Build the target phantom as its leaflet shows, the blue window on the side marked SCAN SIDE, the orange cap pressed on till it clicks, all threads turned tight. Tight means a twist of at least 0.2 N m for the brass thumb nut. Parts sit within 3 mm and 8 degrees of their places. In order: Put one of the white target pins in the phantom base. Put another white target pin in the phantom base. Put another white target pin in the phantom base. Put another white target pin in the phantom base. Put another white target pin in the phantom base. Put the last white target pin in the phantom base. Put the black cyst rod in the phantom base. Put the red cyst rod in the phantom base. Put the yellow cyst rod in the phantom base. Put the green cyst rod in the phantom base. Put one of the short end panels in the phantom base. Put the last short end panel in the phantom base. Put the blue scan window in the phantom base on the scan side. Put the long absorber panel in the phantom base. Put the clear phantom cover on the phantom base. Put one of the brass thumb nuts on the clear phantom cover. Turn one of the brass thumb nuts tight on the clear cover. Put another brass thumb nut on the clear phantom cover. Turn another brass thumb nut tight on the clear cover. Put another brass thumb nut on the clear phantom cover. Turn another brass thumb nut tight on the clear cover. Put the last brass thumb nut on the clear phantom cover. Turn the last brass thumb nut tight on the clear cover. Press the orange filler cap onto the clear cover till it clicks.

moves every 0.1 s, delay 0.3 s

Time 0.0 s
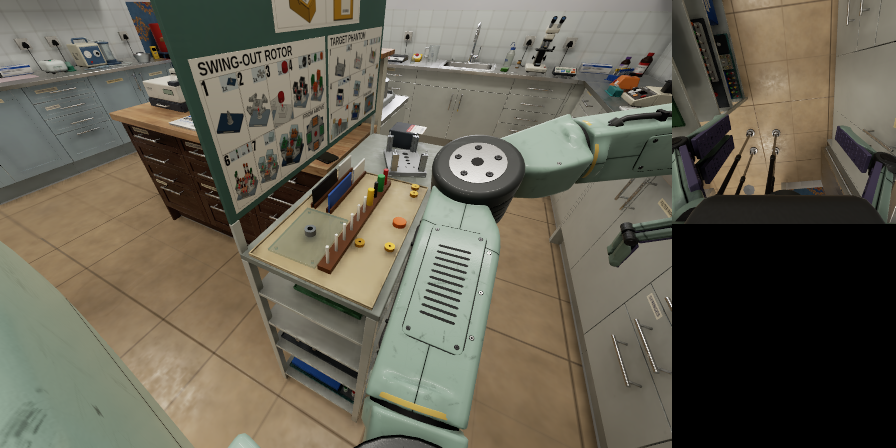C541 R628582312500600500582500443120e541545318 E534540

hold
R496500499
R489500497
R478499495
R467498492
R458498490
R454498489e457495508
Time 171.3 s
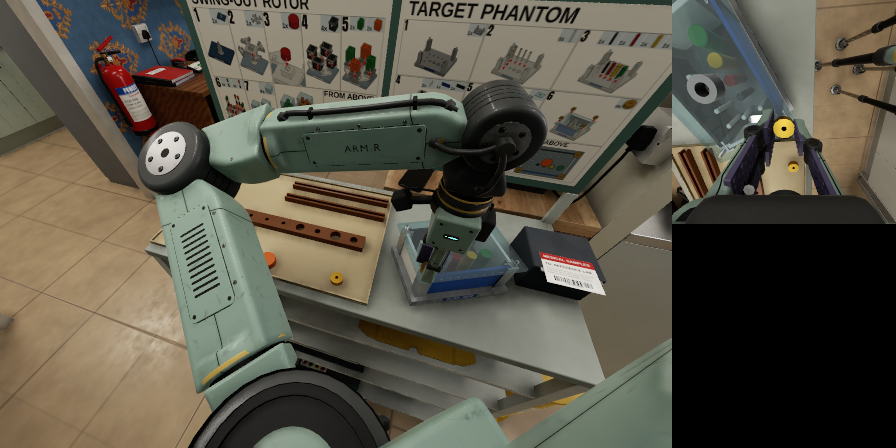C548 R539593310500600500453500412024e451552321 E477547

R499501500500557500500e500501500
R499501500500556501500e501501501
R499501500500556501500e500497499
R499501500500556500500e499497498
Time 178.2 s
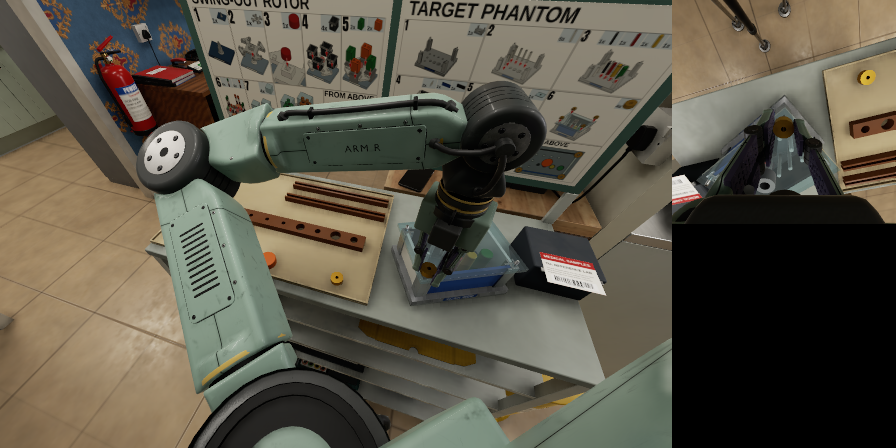C548 R539593310500600500430500571024e451553322 E477547

R500500500500513500500
Re499498499
hold
hold
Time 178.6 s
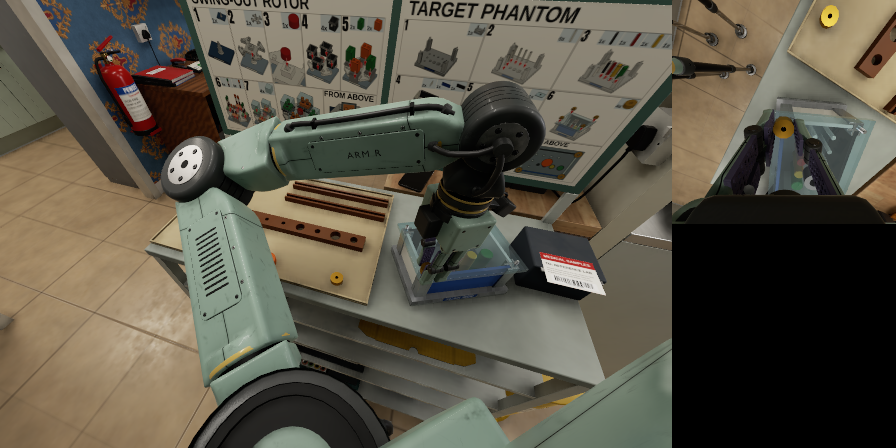C548 R539593310500600500481500598024e454559325 E477547

R500500500500500500510
R500499500500496500500
R500499500500477500500
R500500500500456500500e492476489
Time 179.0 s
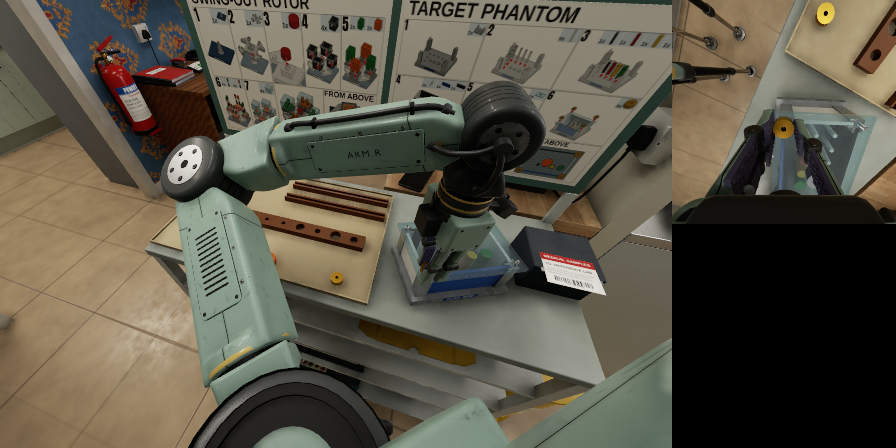C548 R539593310500600500483500599024e454559324 E477547

R500500500500446500500
R500500500500445500500e491468483
R499500500500445500500
R499499500500443500500e496484490
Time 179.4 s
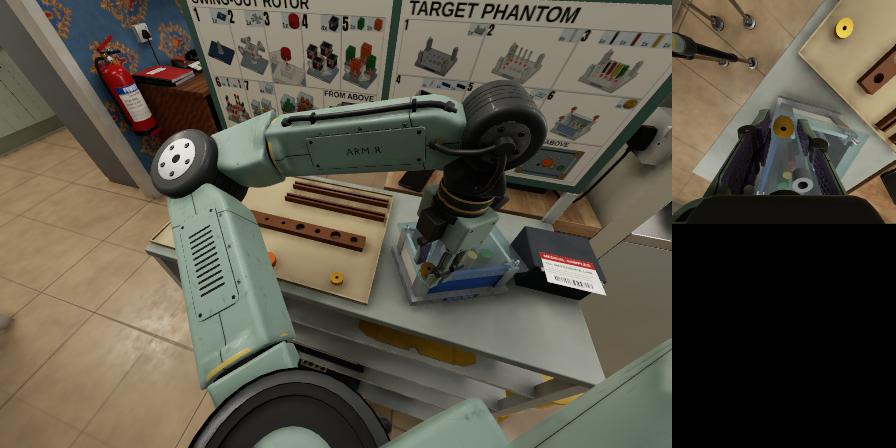C548 R539593310500600500443500582034e451551321 E477547

R500500499500444499500e500502500
R501500500500444500500e500505503
R500500500500445500500e500497498
R500500499500444500500e499497498
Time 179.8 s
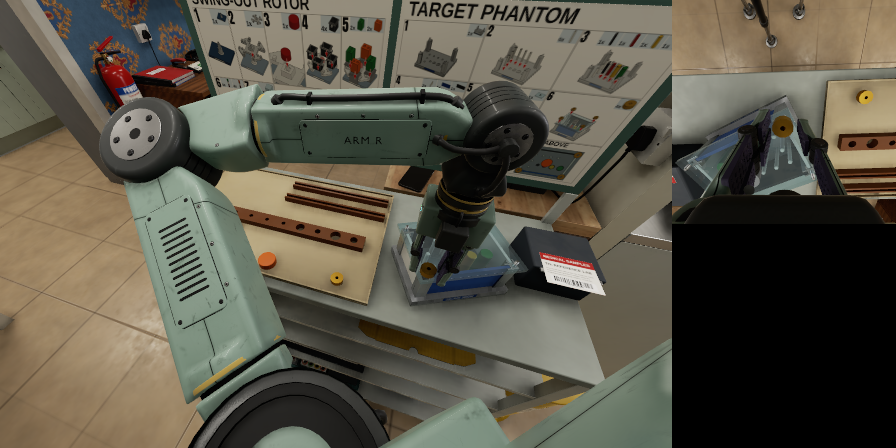C548 R538593310500600500403500524034e449543316 E477547

R500500499500443500500e500501501
R500500500500444500500e501501501
R500500500500444500500e501500500
R500500500500443500500e500502501
